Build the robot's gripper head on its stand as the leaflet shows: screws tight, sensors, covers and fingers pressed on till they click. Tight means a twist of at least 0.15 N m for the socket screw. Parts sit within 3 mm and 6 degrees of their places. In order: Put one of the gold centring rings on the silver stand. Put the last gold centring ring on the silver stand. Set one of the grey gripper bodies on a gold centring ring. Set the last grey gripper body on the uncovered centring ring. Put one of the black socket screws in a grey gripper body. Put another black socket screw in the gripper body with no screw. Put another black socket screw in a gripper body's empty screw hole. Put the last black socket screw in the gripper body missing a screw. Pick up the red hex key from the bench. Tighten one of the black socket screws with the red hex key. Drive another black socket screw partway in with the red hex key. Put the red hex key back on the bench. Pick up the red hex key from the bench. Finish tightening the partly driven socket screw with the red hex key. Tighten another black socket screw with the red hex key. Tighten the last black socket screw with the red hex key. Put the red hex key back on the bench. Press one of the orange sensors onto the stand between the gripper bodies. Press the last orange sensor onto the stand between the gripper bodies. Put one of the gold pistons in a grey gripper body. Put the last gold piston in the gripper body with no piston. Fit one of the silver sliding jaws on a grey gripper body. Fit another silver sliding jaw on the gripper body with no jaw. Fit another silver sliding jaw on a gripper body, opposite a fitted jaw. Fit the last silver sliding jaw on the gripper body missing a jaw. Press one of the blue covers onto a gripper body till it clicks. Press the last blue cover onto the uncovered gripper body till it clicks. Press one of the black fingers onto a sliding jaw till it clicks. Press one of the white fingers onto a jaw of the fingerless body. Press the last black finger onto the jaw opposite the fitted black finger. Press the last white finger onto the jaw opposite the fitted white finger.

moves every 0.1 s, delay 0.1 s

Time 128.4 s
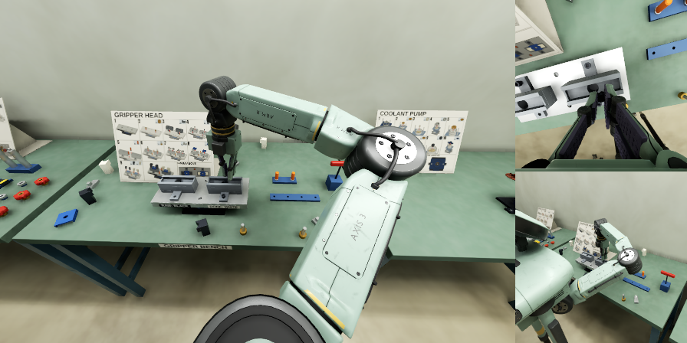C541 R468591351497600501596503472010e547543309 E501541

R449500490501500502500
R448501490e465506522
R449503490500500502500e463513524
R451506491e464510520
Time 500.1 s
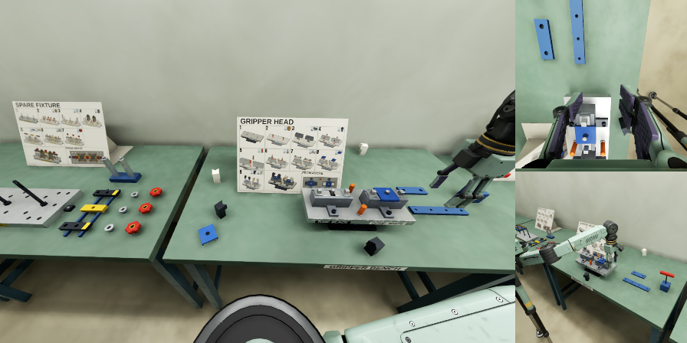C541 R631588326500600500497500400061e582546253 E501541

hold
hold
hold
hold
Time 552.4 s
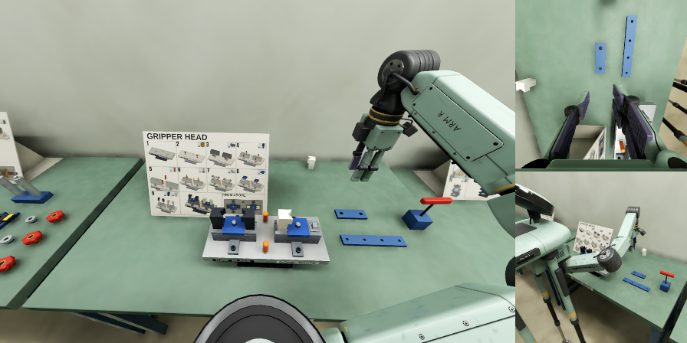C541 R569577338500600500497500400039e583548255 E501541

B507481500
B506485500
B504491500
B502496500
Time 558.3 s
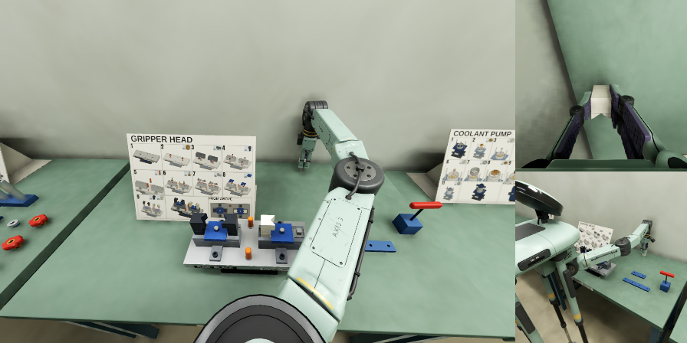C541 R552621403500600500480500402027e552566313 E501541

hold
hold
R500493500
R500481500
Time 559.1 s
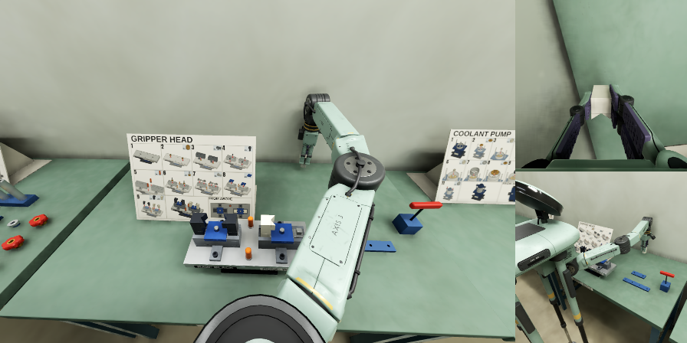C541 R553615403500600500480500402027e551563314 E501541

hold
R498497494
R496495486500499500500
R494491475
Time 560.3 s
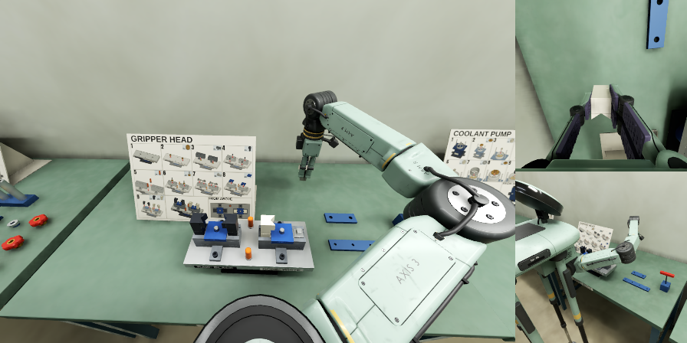C541 R542602366501600501486501401027e575555283 E501541

R486483448
R486483449498498501500e510494467
R486482449498497501500e508495468
R486482448499497501500e507495465
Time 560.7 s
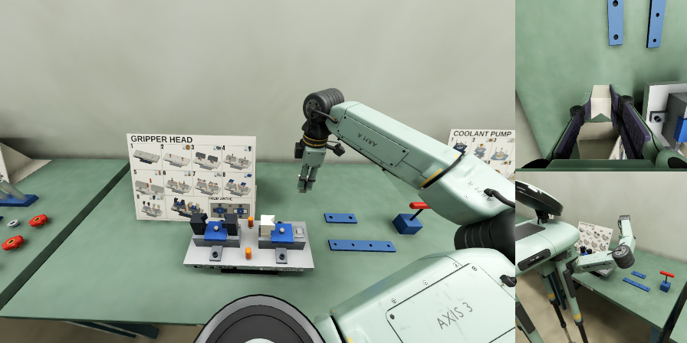C541 R536595344500600501490501401027e581550266 E501541

R486482447499497500500e505494465
R486483448499497500500
R486485449498497501500
R488489454498498501500
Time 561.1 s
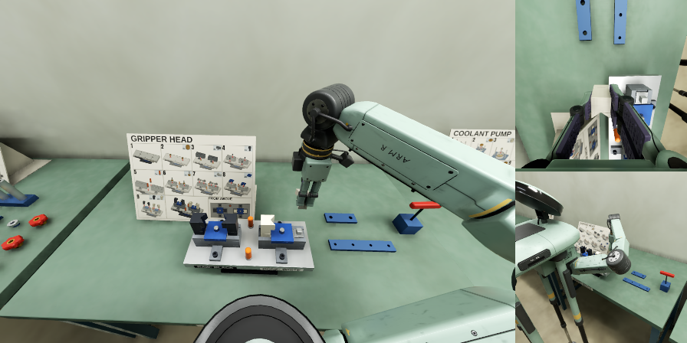C541 R530587321501600501494501400027e583548251 E501541

R490493462499498501500
R493496473
R496498484
R498499493
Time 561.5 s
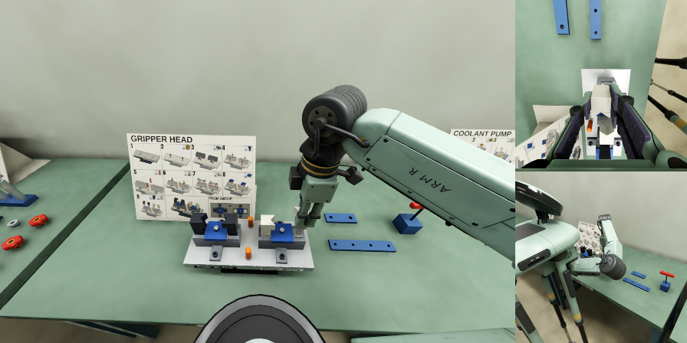C541 R525584304500600501497501400027e584547239 E501541

R499500498499500500500
hold
hold
hold
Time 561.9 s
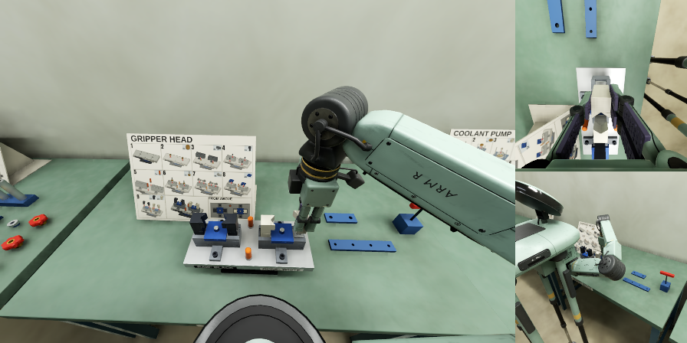C541 R525584303500600500497500400027e583547239 E501541

hold
R500499500
Re501503503
R500499500
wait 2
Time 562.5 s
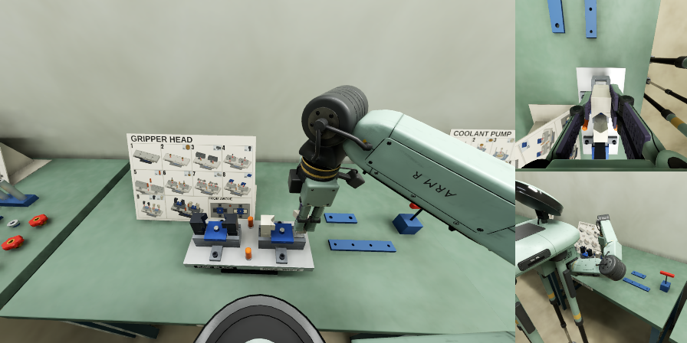C541 R525584303500600500497500400027e584548239 E501541

R500502500
R500504501
R500506501e500499497
R500507500e498495494
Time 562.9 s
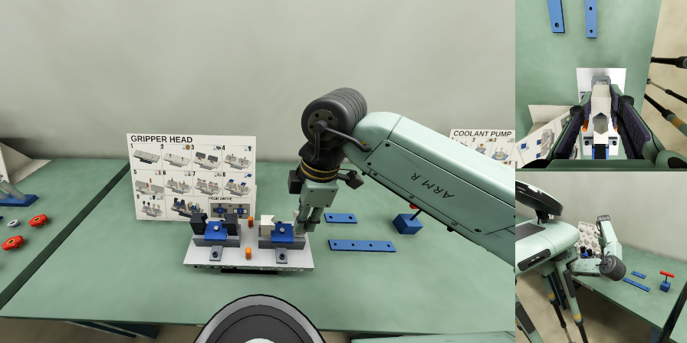C541 R525585303500600500497500400027e584548239 E501541

R500507499e497492491
R500507500e497493492
R500507500e499497495
R500506500e500500498
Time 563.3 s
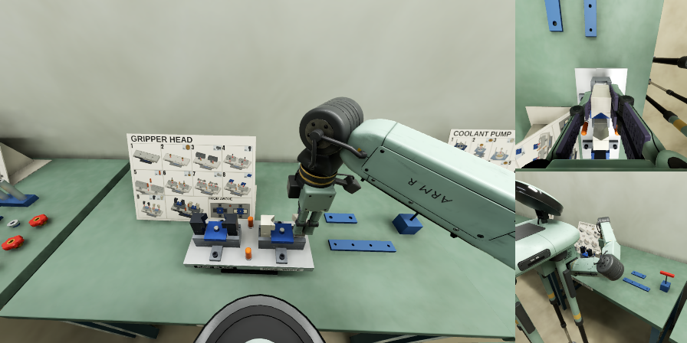C541 R525588303500600500497500400027e583546236 E501541

R500504500
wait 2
R500503500
R500505500
R500507500
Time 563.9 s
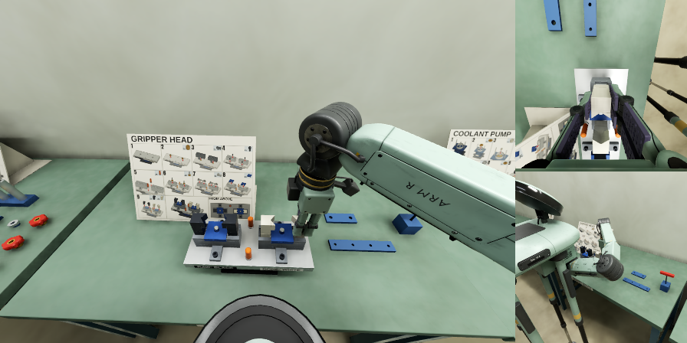C541 R525589303500600500497500400027e583546236 E501541

R500509500500499500500
hold
hold
R500505500
R500502500
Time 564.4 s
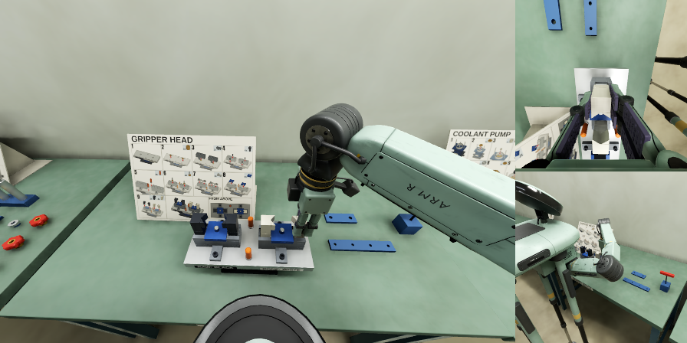C541 R525590303499600500497500400027e583547236 E501541

R500499500
R500496500
hold
hold
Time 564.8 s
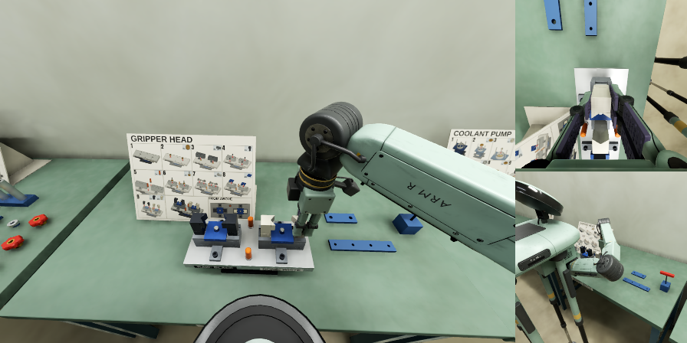C541 R525589303500600500498500400027e583546236 E501541

R500496500500500500512
hold
R500498500
hold
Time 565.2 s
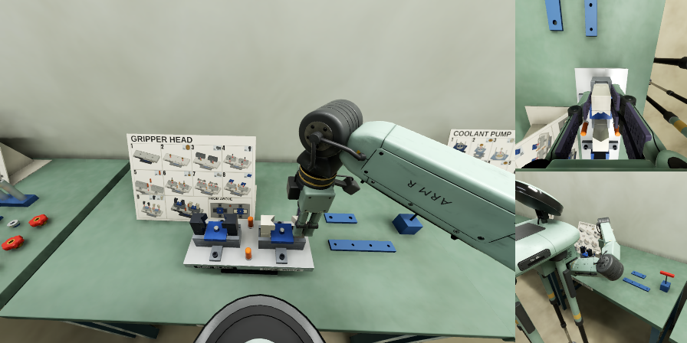C541 R525588303500600500497500400038e583545236 E501541

R500499500
R500491500
R500481500
R500470500
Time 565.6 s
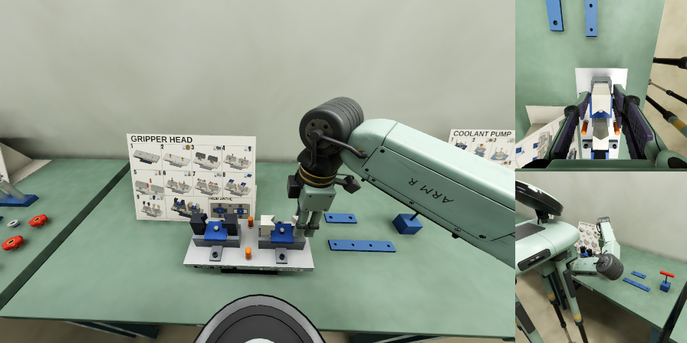C541 R525586303500600500498500400039e582544236 E501541

R500461500500500500533e494486504
R500458500e496491510
R500460500e498495515
R500468500e499496514
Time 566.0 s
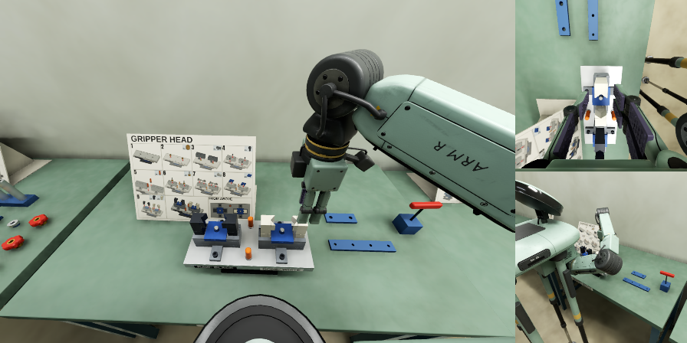C541 R525569303500600500498500400047e580539240 E501541

R500478500e500499513
R500489500e501502509
hold
hold
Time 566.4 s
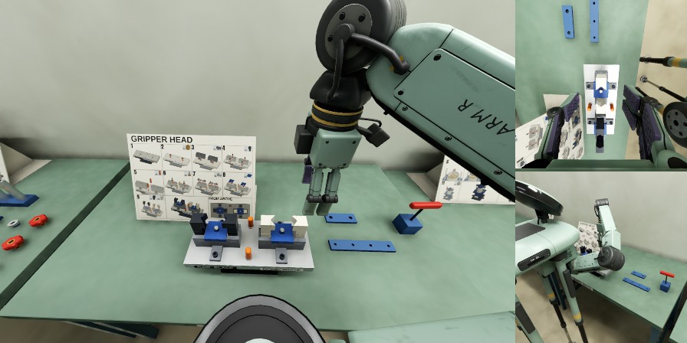C541 R525561303500600500498500400072e580539243 E501541

hold
hold
hold
hold
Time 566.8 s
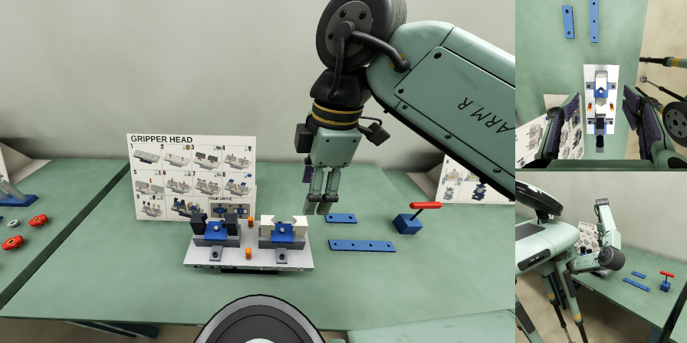C541 R525561303500600500498500400072e580539243 E501541

hold
hold
hold
hold
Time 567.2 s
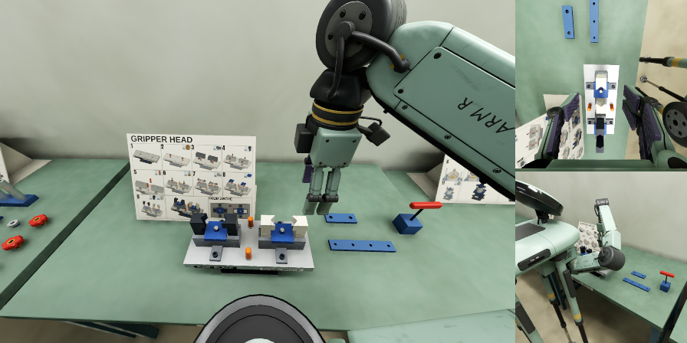C541 R525561303500600500498500400072e580539243 E501541

done
